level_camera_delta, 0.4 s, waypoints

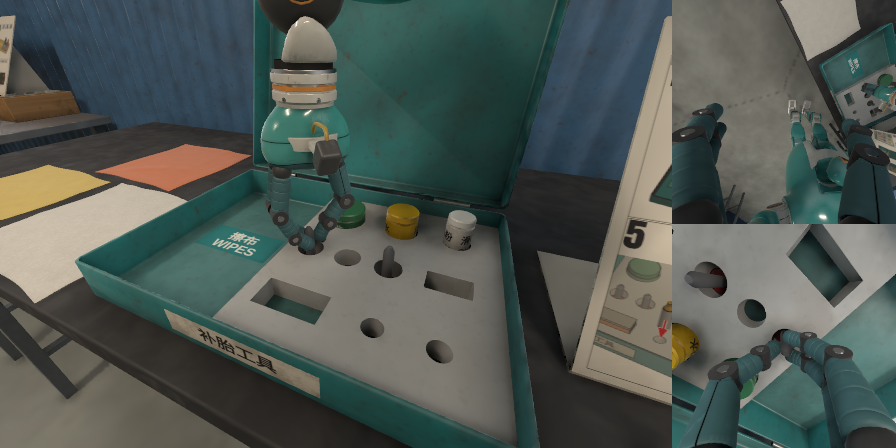R -31 189 289, -1 100 0, -93 -1 -37, 2, tips 0 -11 145, 12 7 147, -12 8 147. L -390 -242 100, 0 100 0, 85 0 52, 126, tips 0 75 145, 12 -74 147, -12 -74 147. Base. Head -31 32. Camera 242, 0 52 85, 100 0 0

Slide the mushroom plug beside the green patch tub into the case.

R500500500500500500530t500485500i500518500m500517500 L500500500 E501500
